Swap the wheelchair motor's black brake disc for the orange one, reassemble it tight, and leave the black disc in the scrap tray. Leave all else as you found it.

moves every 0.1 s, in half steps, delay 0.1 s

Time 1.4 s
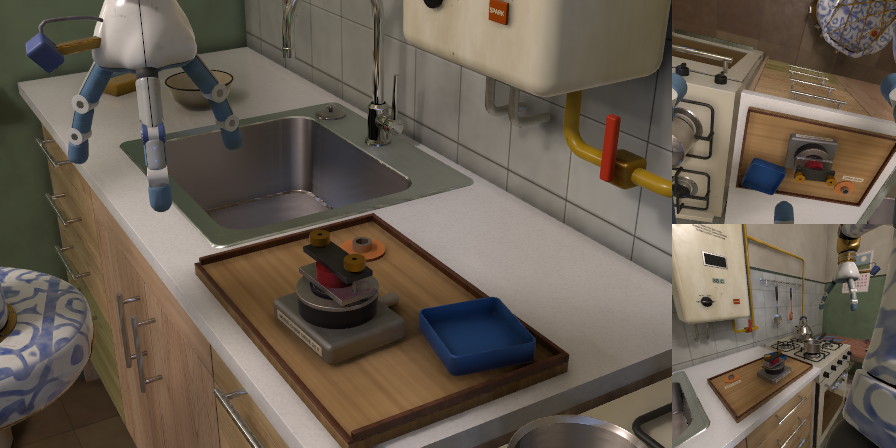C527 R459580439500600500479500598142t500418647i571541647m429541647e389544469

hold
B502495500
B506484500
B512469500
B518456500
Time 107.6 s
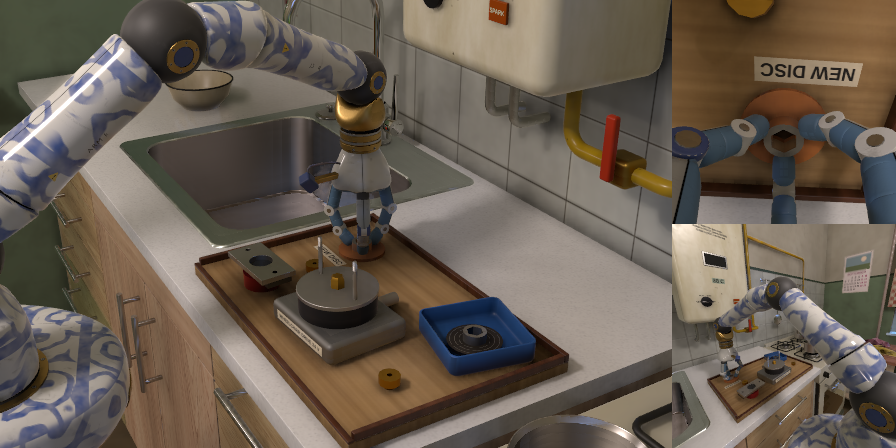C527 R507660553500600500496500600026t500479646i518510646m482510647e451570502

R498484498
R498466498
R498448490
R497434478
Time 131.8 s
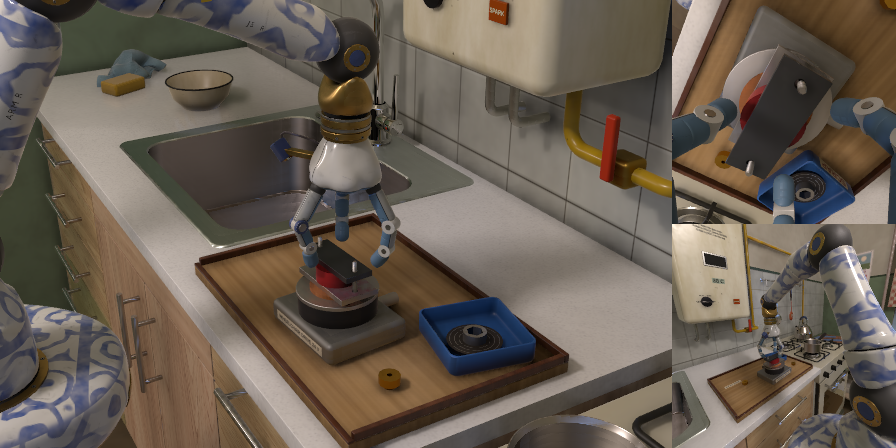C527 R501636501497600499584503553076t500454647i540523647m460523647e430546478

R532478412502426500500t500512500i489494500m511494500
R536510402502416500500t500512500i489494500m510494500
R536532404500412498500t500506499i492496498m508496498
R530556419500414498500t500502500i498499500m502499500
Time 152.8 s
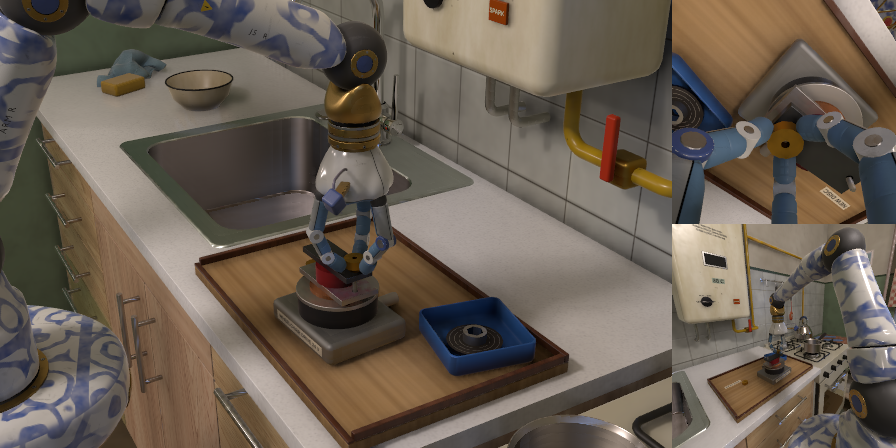C527 R504635492500600500437500578020t500483646i517509646m485510646e431547468

R500498500500614500500
R500498500500614500500
R500498500500614500500
R500498500500614500500
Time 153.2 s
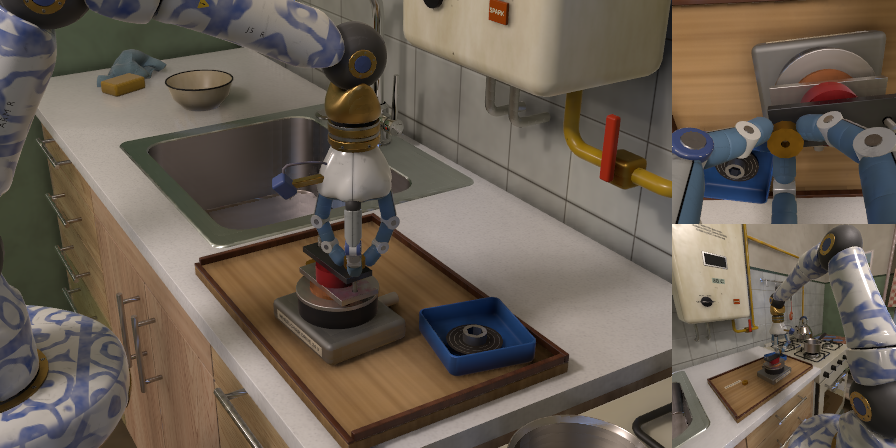C527 R504635492500600500516500599020t500483646i517509646m485509646e430546472

R500498500500614500500
R500498500500614500500
R502498500500614500500
R502498502500614498500i482493491m515489491
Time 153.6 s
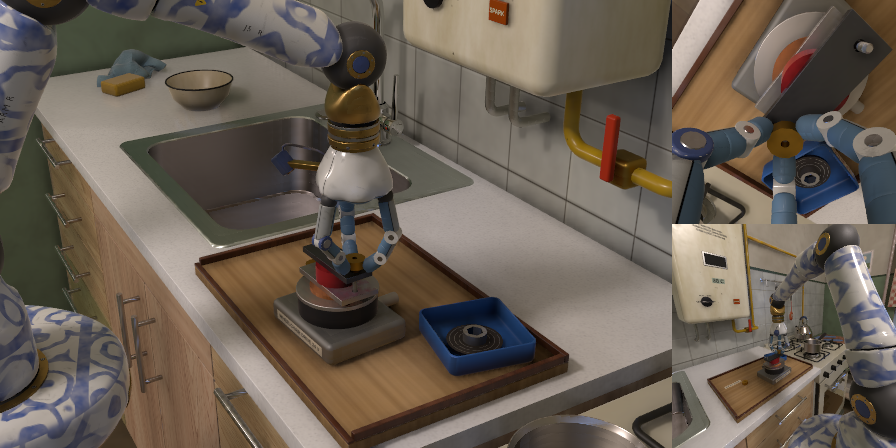C527 R504635492499600500583500556020t500482646i517509646m485509646e429546475

R502498500500614498500
R502496500500616500500
R502496500502614500500
R502498500500614498500
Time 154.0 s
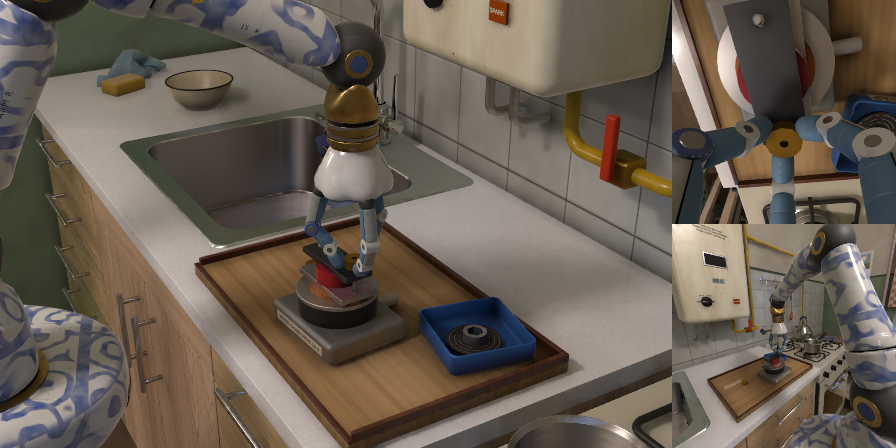C527 R504635492500600500597500477020t500482646i516509646m484508646e429546478

R502498500500616498500
R502498498500614500500
R502496498500614500500t500514493i484493491m517491490
R500496498500614500500
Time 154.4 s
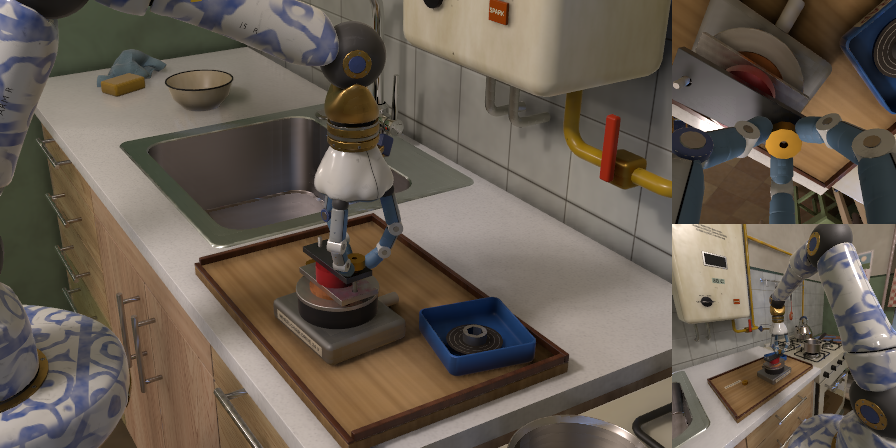C527 R504635492500600500549500413020t500482646i516509646m483508646e428546481

R500496498500614498500
R500496498500616498500
R500496498500614500500
R502496498500610500500
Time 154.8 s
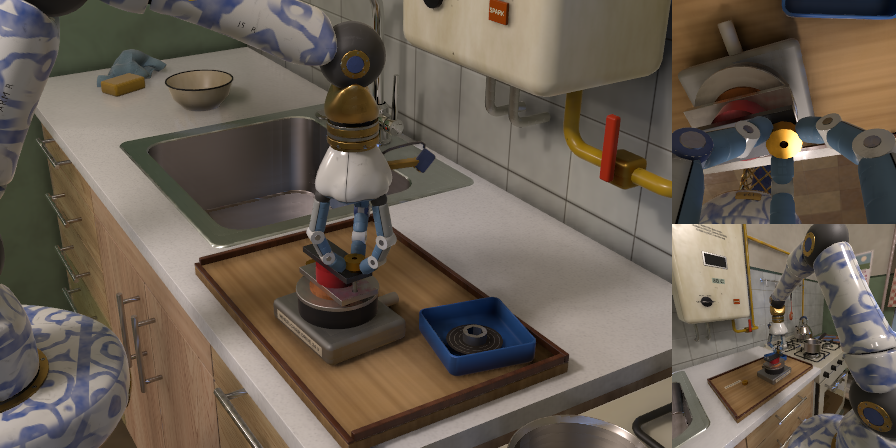C527 R504635492500600500469500405020t500482646i516509646m483508647e427546484

R500496498500584500500i485492491m518491490
R500496498500558498500t500510495i489493494m514493493
R500496498500528500500t500503499i496498498m505497498
R500496498500504500500t500499500i500501500m499500500
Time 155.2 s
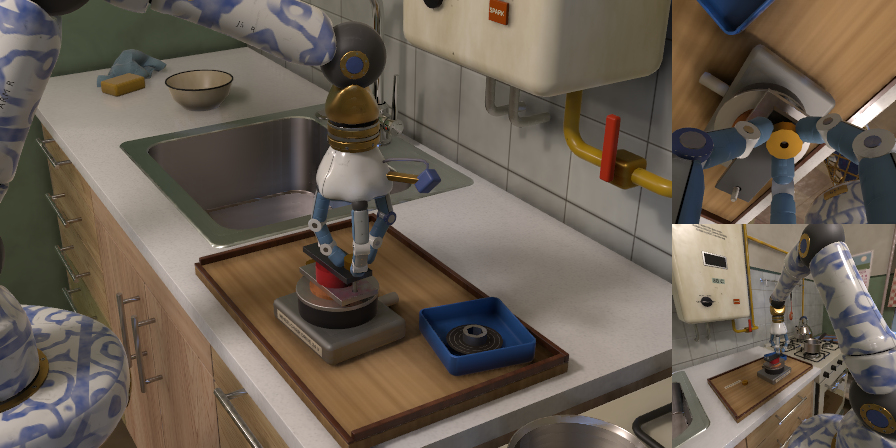C527 R504635492500600500419500441021t500482646i516509646m483509647e427546486

R500496498498478500500t500499500i500501500
R500498500498452500500t500498500i501501500m499500500
R500500500500424500500t500498500i502501500m499501500
R500500500500402500500t500497499i503501499m498502499
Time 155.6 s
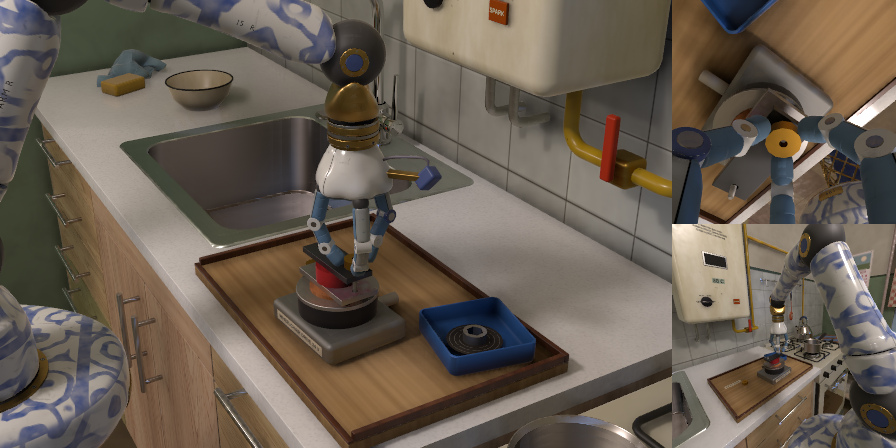C527 R504635492500600500427500431025t500480647i517511646m481509647e427546486

R500500500500390500500t500498500i502500500
R500500500500390500500i501500500
R500500500500390502500t500499500i501500500
R498500500500390502500t500499500i501500500m500501500
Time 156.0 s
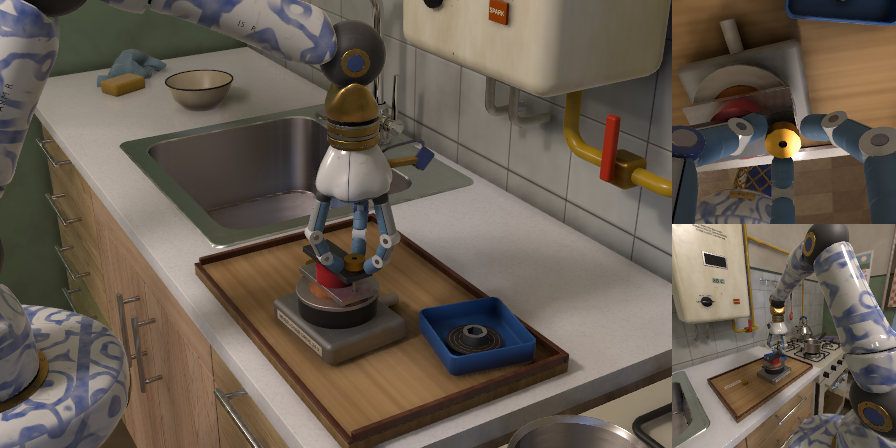C527 R504635492500600500494500400030t500477646i519511646m479511646e428546483

R500500500500388500500
R500500500500390500500
R500500498500388500500
R500500500500388500500
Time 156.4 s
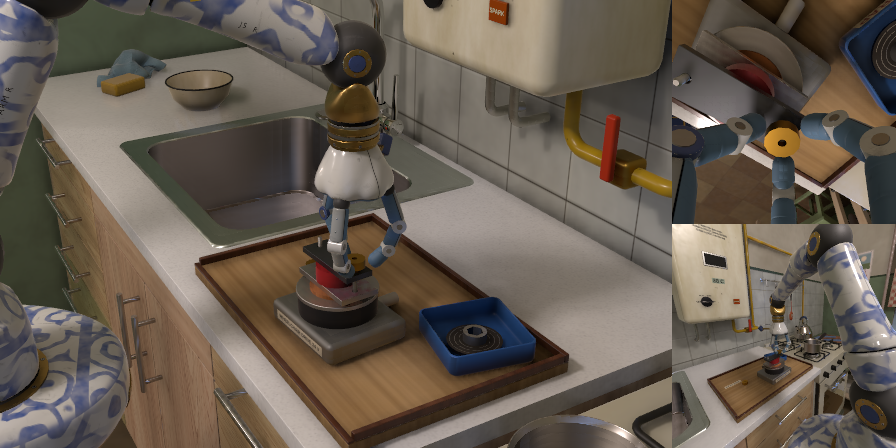C527 R504635492500600500567500426031t500476646i520511646m479512646e428546480

R500498500500388500500
R500498500500390500500
R500500500500390500500
R500500500498388500500e505502480
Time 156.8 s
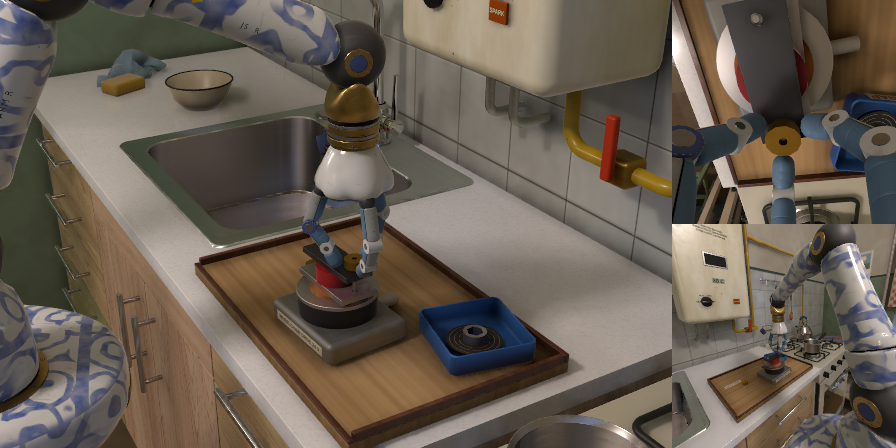C527 R504635492500600500600500496031t500476646i520511646m479512646e429546477

R500500500498390500500
R500500498500390500500
R500500500500388502500
R500500500500388502500
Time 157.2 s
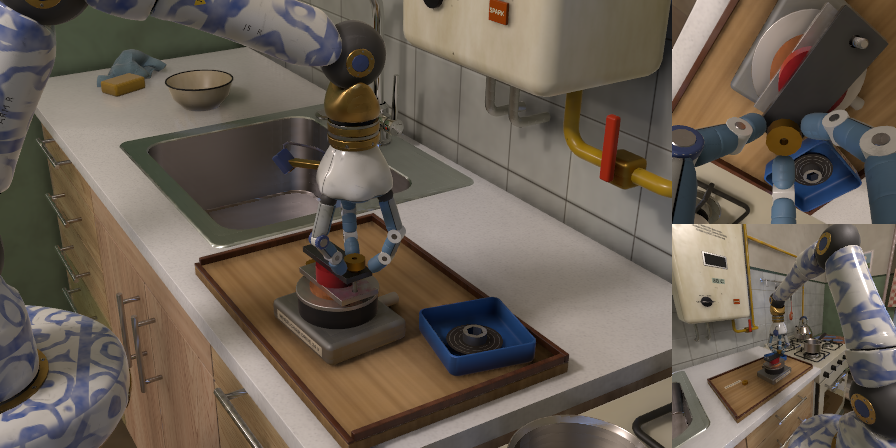C527 R504635492500600500572500569031t500476646i520511646m479512646e429546474

R500500500500390500500
R500500500500388500500
R500498500500388500500
R500500500500388500500
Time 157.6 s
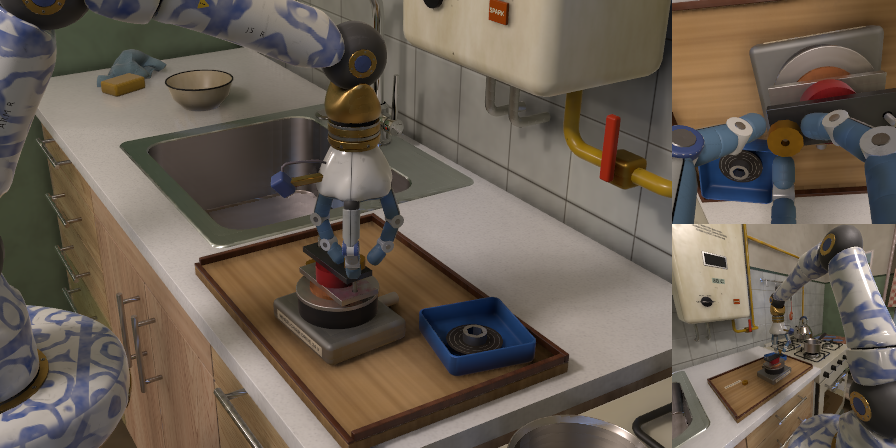C527 R504635492500600500500500600031t500476646i520511646m479512646e430547471

R500500500500390500500
R500500500500390498500
R500500500500390500500
R500500500500392500500t500502500i499500500m502499500
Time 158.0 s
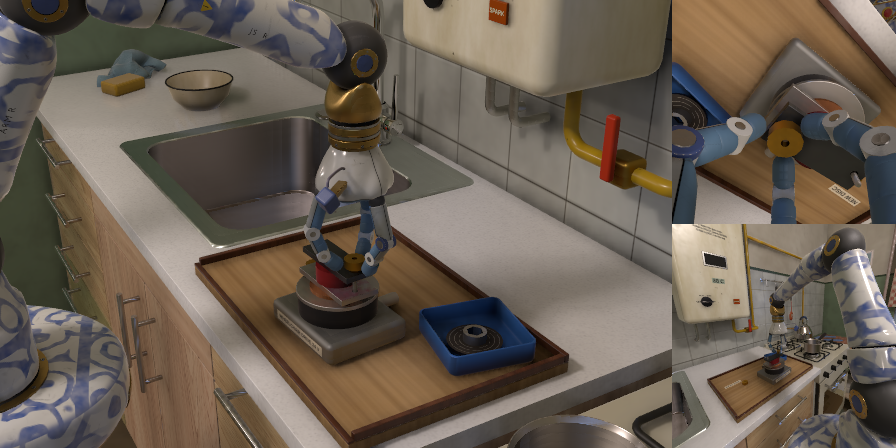C527 R504635492500600500436500576031t500476646i520511646m479512646e431547467

R500500500500416500500t500504500i497499500m504498500
R500498500500444500500t500504500
R498498500500472500500t500504500i497498501m504498500
Rt500504500i497498501m504498500
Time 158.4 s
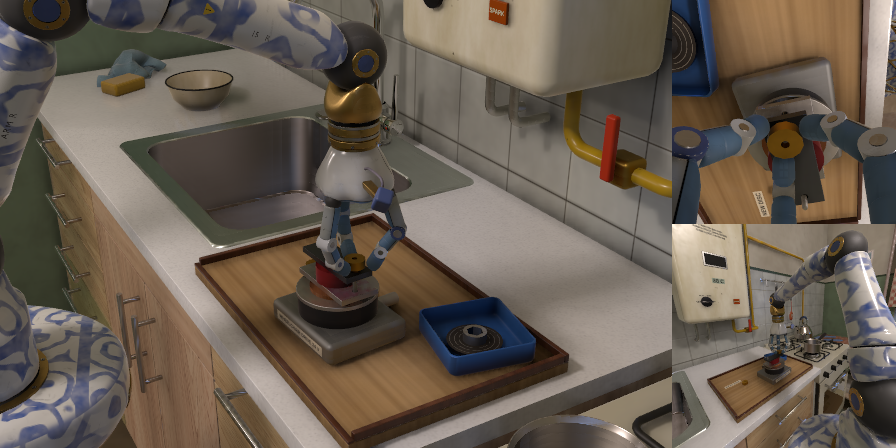C527 R504635492500600500401500515026t500480646i518511646m481510647e432548465

Rt500501500i500499500m501499500
Rt500505497i493496496m508496496
R500500500500508500500t500510495i487492492m514492492
R500500500500544500500t500513493i483491490m518490489
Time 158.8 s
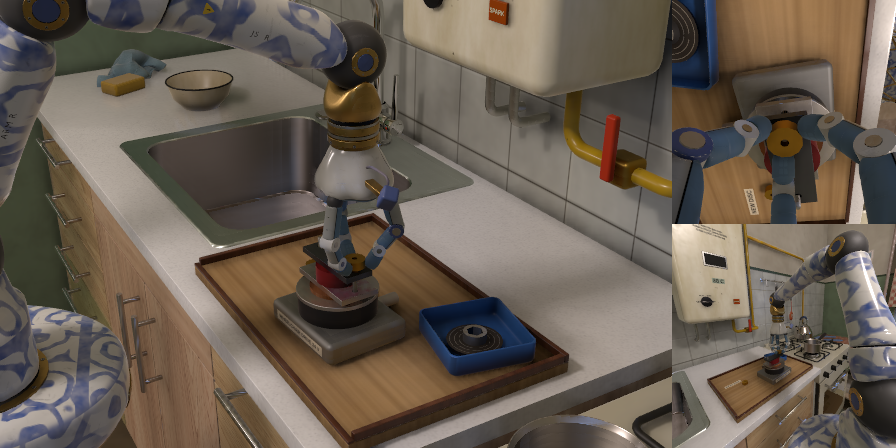C527 R504635492500600500401500511023t500481646i517510647m483509647e432548465

R500498500500582500500i484491491m517491490
R500498500500602500500m516491491
R500498500500606500500
R500498500500608500500
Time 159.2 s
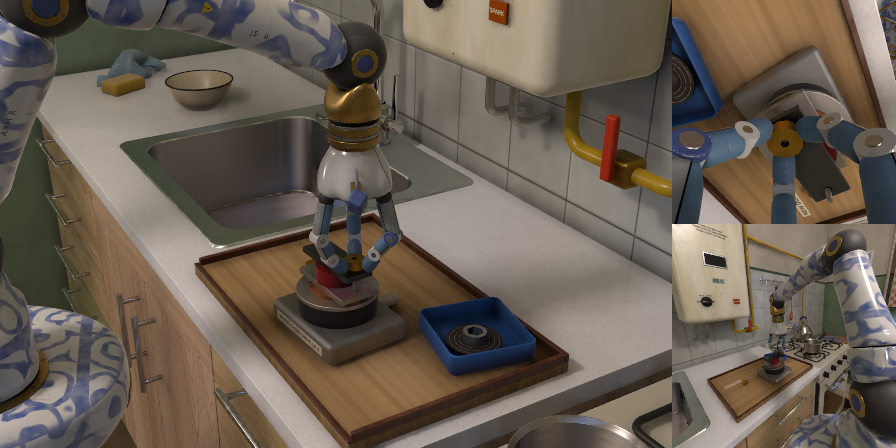C527 R504635492500600500417500556020t500482645i516509646m484509646e431547467

R500498500500606500500
R500498500500608500500
R500498500500608500500
R500498500500608500500
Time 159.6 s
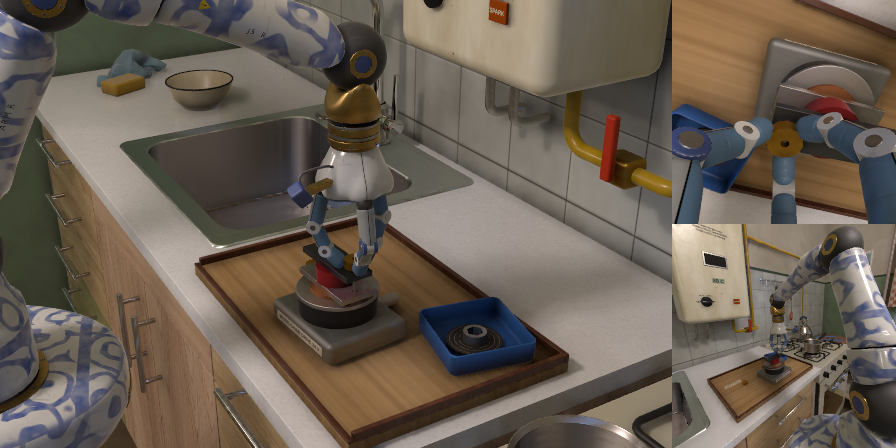C527 R504635492500600500480500598020t500482645i516509646m484509646e430547470

R500498500500608500500
R500498500500608500500
R500498500500608500500
R502498500500606500500
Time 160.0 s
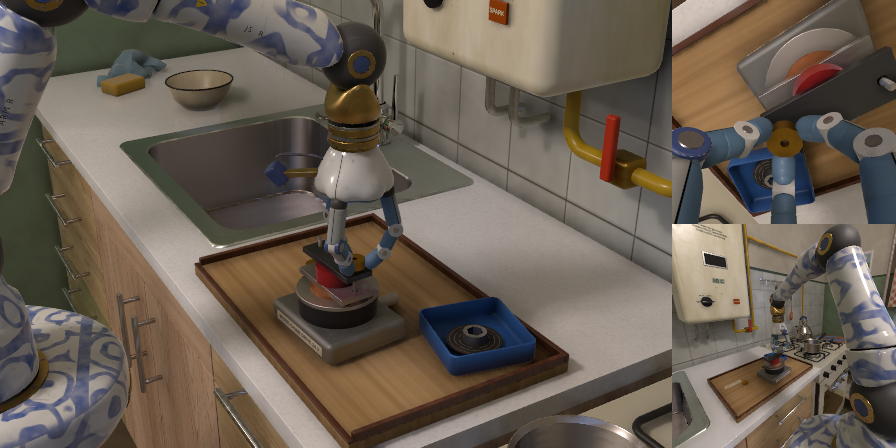C527 R504635492500600500555500584021t500482645i516509646m484509646e430546473

R502498500500606500500
R502498500500608500500
R500496500500608498500
R500496500500606498500
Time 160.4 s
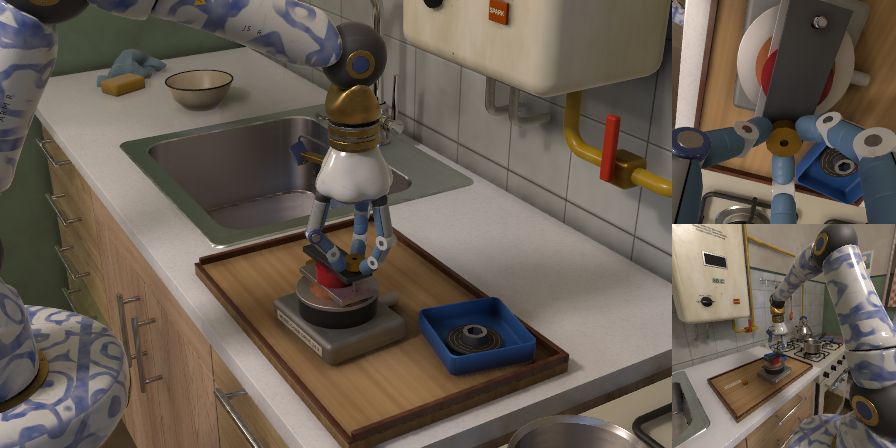C527 R504635492499600500598501521021t500482646i517509646m484508646e429546476

R502498500500608500500
R502498500500608500500
R500496500500608500500
R500496500500606498500i485493492
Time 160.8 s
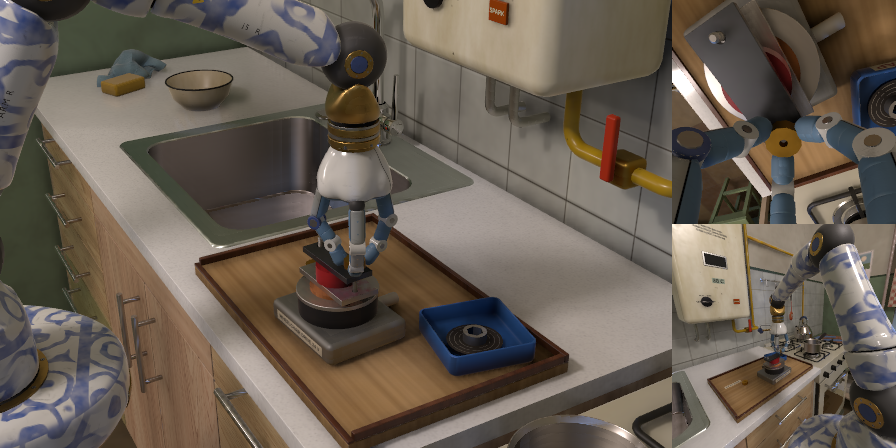C527 R504635492500600500585500447020t500481646i516509645m484508646e429546479

R502498498500608498500
R502496498500606498500
R502496498500608500500
R500496498500608500500
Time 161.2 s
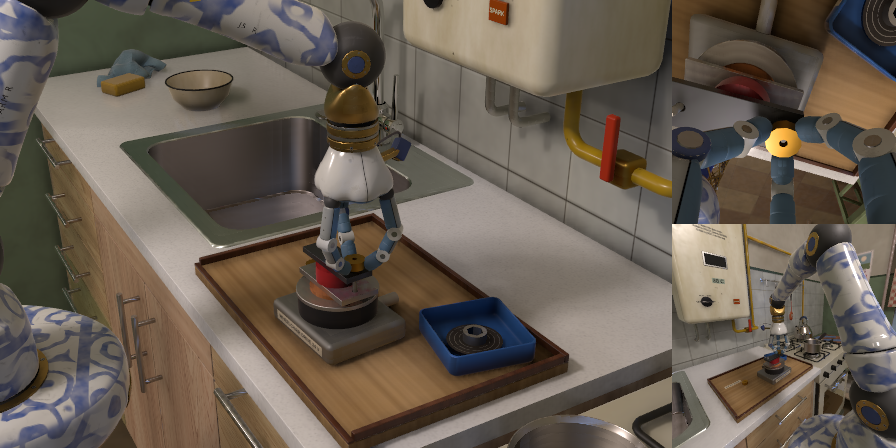C527 R504635492500600500524500403021t500481646i516509645m484508646e428546482

R500496498500610500500
R500496498500608498500
R502496498500602498500
R502496498500582500500
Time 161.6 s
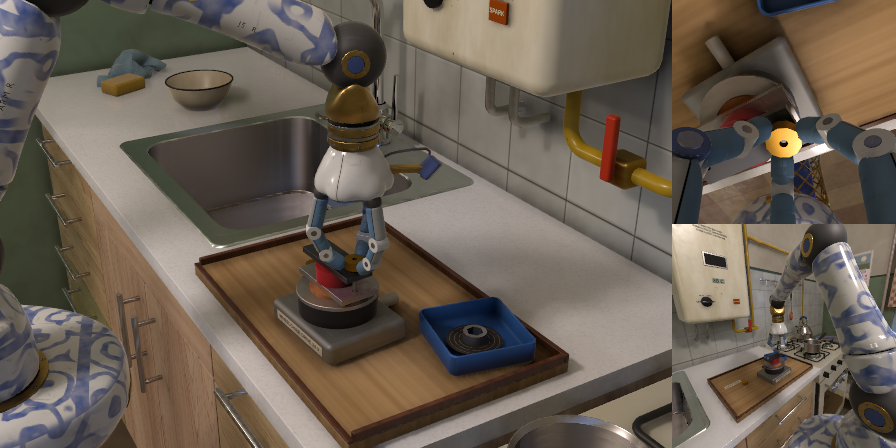C527 R504635492500600500449500414021t500482646i515509645m483508646e427546484

R502496498500556500500t500510496i489494494m513493494
R500496498500528500500t500503499i496497498m505498498
R500496498500508498500t500499500i501500500m500500499
Rt500498500i501500500m499500500
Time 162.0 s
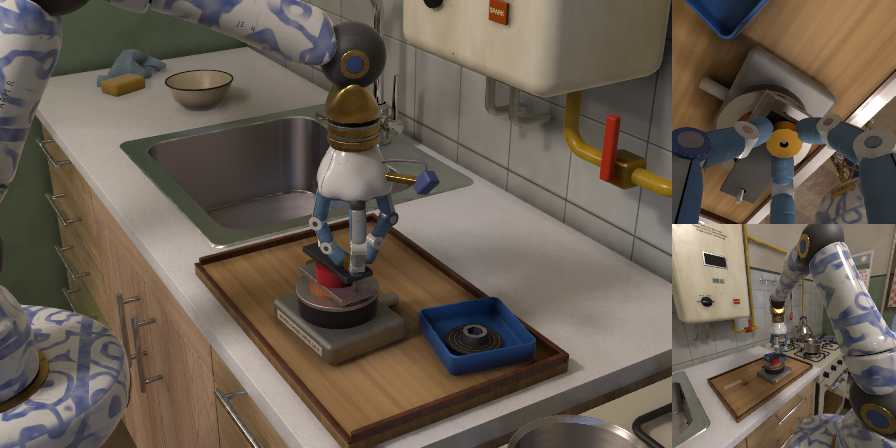C527 R504635492500600500417500444021t500482646i516510646m483509646e427546486

R500496500500498500500t500498500i502501500m499500500
R500498500t500498500i502501500m499501500
Rt500498500i502501500m499501499
R500498500
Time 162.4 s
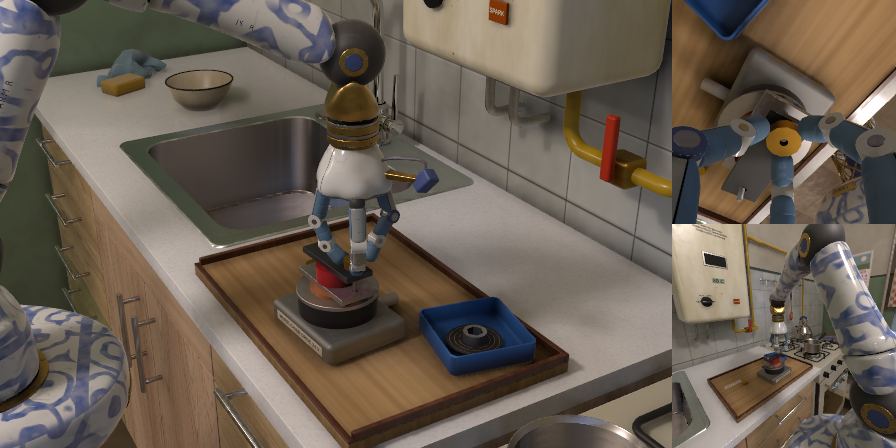C527 R504635492500600500417500444026t500479646i518511646m480510647e427546486

R498482500
R498466504500496500500t500499500i502501500m499501500
R491466526500482500500t500498500
R484478551500460500500i502501501m499502501
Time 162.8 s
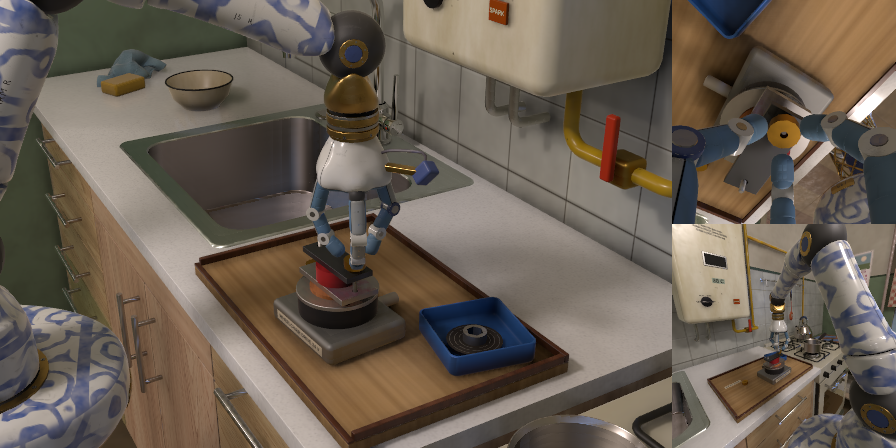C527 R504631492500600500418500443029t500477646i519511646m480510646e426546486

R481488565500430500500
R479496565500406500500
R479502565500392500500
R479504567500390502500
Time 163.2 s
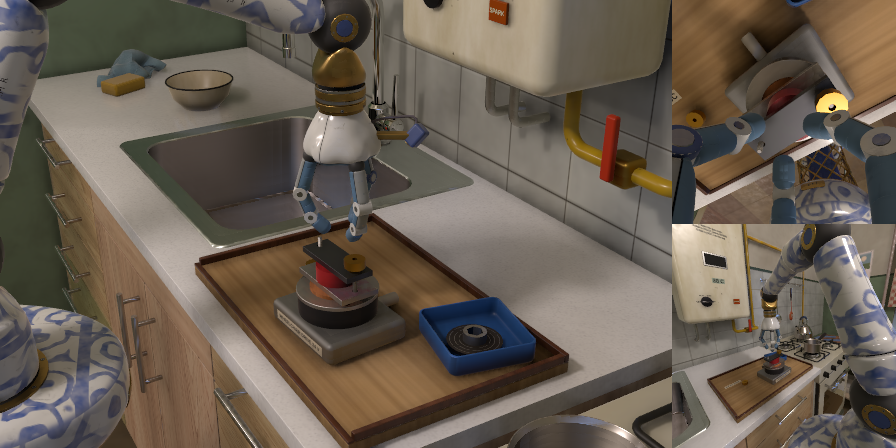C527 R501628502501600500444500417033t500476646i521512647m479512647e423545487

R479508565498388502500
R481514565500390500500
R481518563502390500500
R481524563500388500500
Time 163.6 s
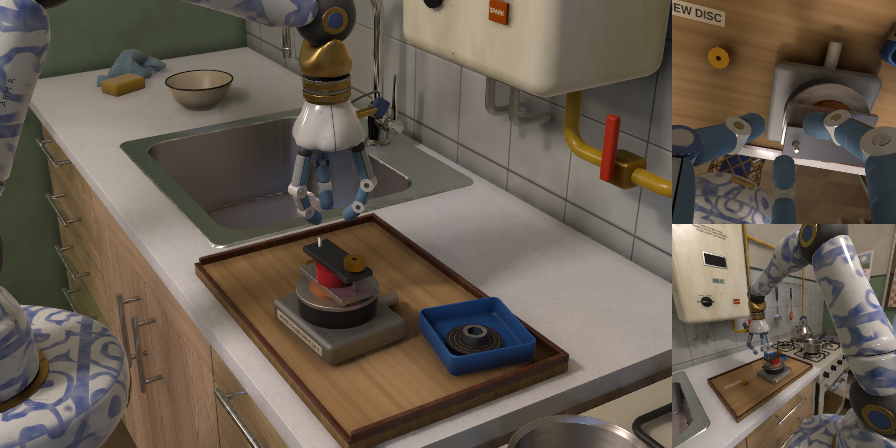C527 R496630517500600500530500404033t500476646i521513647m479512647e423545488

R483530559500388500500
R482536555500388502500
R484544547500390502500e526512503
R488552539500392500500
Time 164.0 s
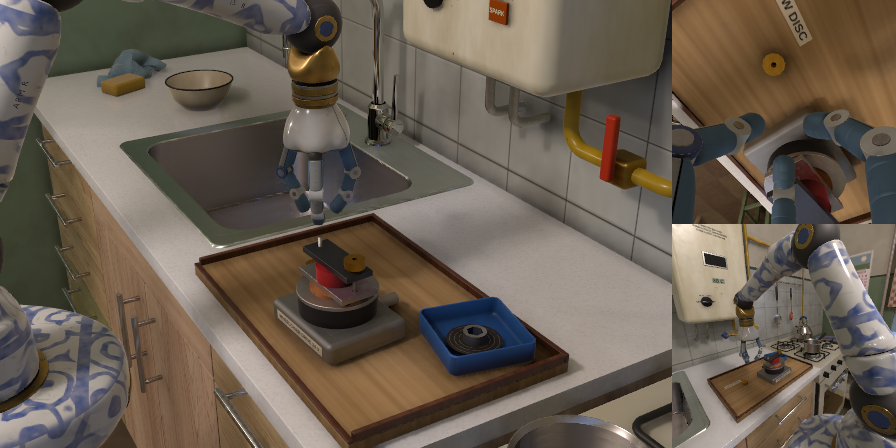C527 R492636530500600500590500456033t500476646i521513647m479512647e426547491

R491558528502400500500
R493562522502410500500
R497554512500440500500
R498540504500472500500
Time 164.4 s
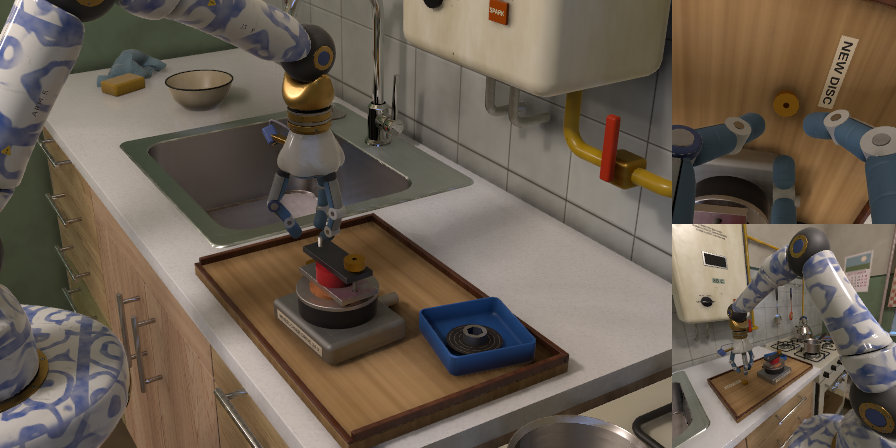C527 R490648537500600500596500527033t500476646i521513647m479512647e432550492

R500522500502490500500
hold
R500500500
hold
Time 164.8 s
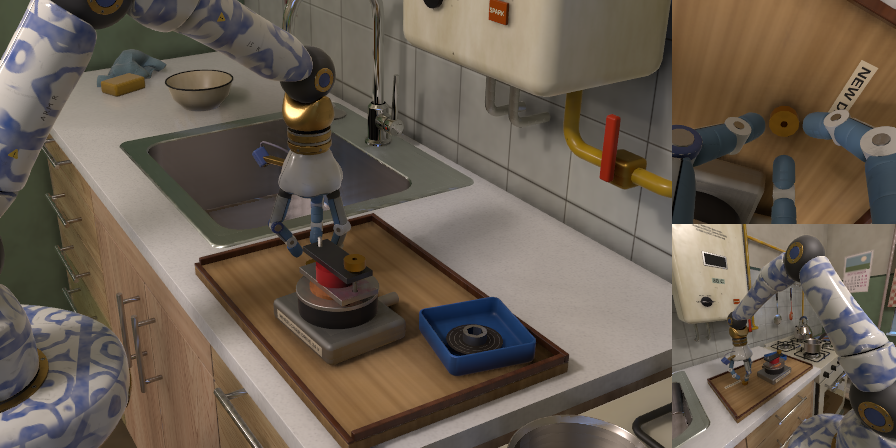C527 R490654537500600500592500540033t500476646i521513647m479512647e435552492

hold
hold
R500508500
R500518500
R500524500
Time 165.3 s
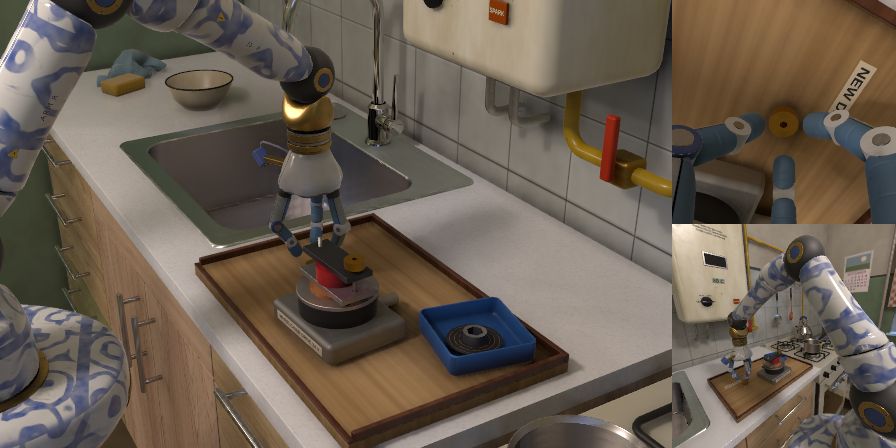C527 R489654537500600501592500540033t500476646i521513647m479512647e435552492

R500524498
R500522498
R498520500
hold
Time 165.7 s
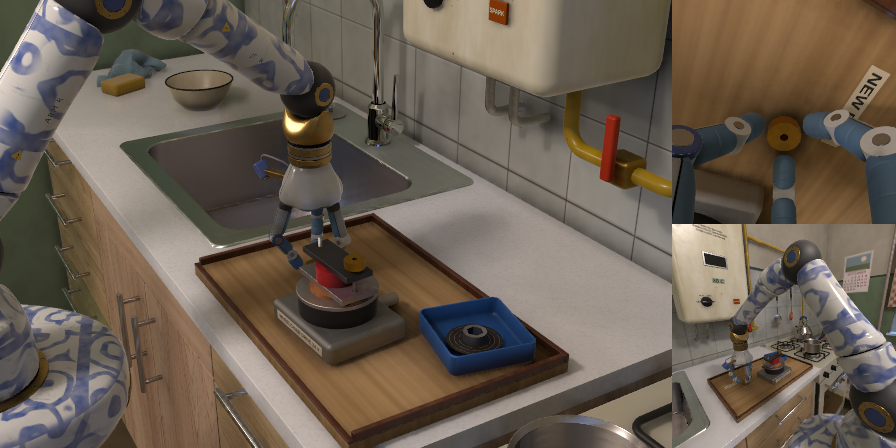C527 R490659537500600500592500540033t500476646i521513647m479512647e437553493

R500504500
hold
Rt500504501i495497500m505497500
Rt500509501
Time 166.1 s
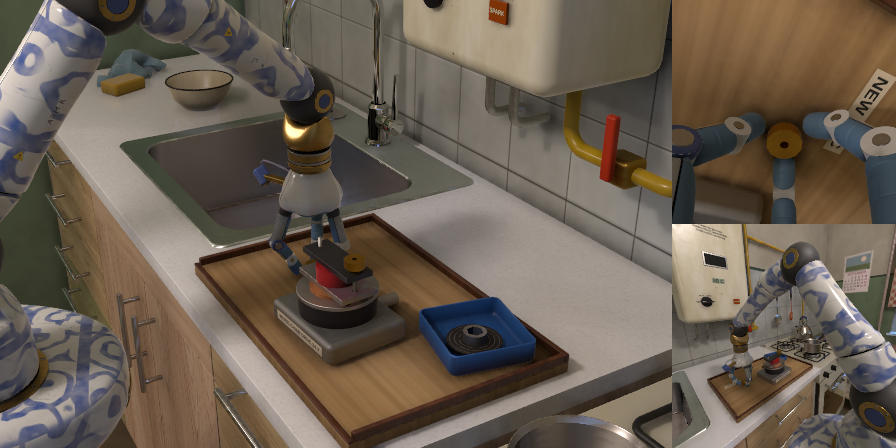C527 R489661537500600500592500540033t500476646i521513647m479512647e437554494

Rt500504501i495497500m505497500
Rt500505500i495497500m501500500
Rt500503497i495497497m506497497
Rt500507496i491495495m510494495
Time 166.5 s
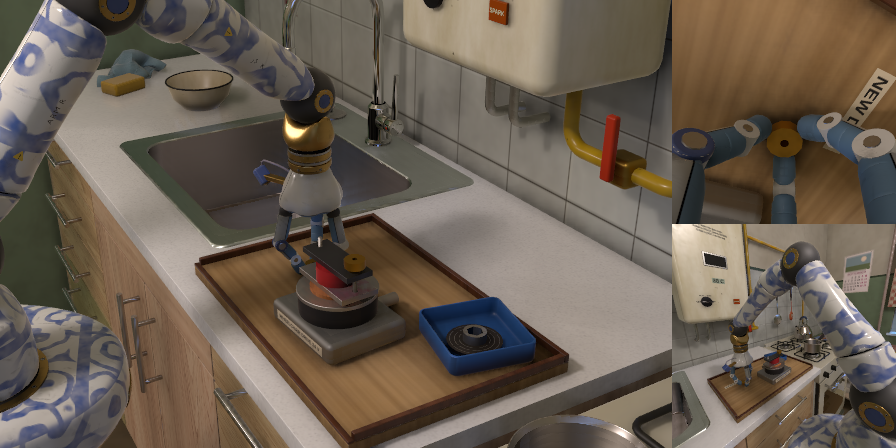C527 R489661537500600501592500540024t500481647i517510647m482511647e437554493

Rt500509495i489493493m513492493
hold
hold
Ri490495495
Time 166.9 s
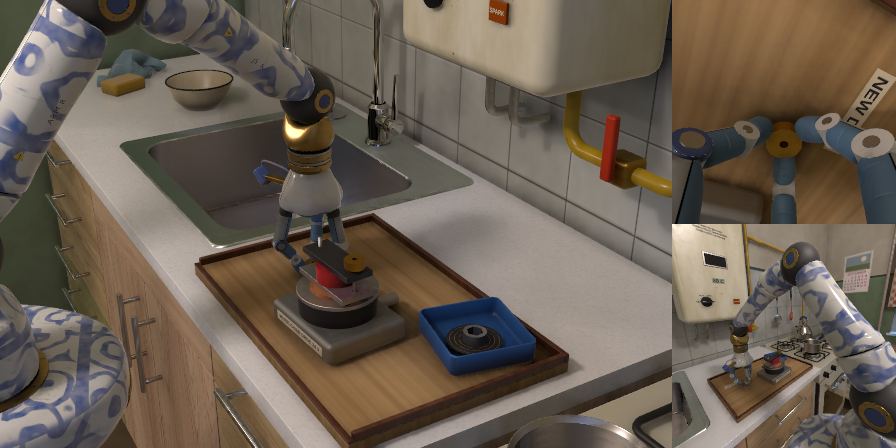C527 R489661537500600500592500540021t500482646i516509646m483510646e437554493

hold
hold
R500484500
R500468498498494500500
R500456496498474500500
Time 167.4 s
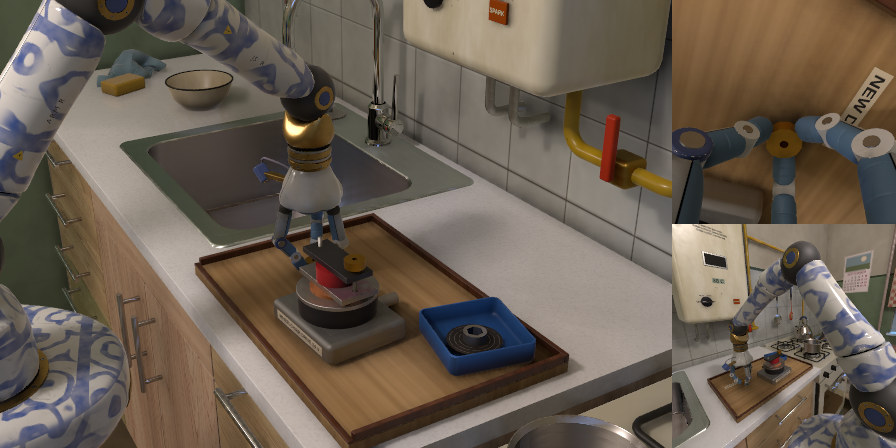C527 R489659537500600500592500540021t500482646i516509646m483510646e437554493

R500452492500448500500i489494494m512492494
R501452486500424500500t500510495i487493493m513491493
R503454480500406500500t500511495i486492492m515490492
R505456478500398500500t500512494i485492492m516490491
